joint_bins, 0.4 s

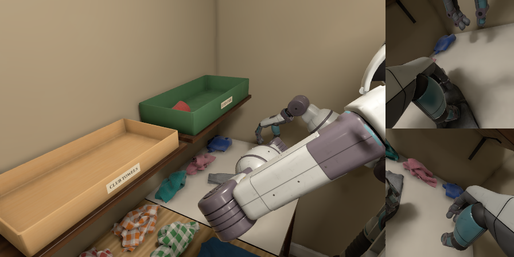R joints -1 15 7 129 16 -82 4, 500 -297 907, 5 0 -100, 100 0 5, 40, tips 21 28 153, 30 88 155, 6 88 155. L joints 53 28 -92 115 6 -70 72, 469 -107 815, 8 -4 -100, -90 43 -9, 46, tips 21 -24 154, 30 -91 155, 6 -91 155. Torso joints 569. Base. Camera 81 824 1518, 57 -71 -41, -79 -61 -5

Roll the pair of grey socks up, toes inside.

128 128 128 128 128 128 128 86 128 128 128 128 128 128 128 128 128 125 134 129 143 105 123 134 107 128 130 128 128 125 128 128 126 128 128 128 128 128
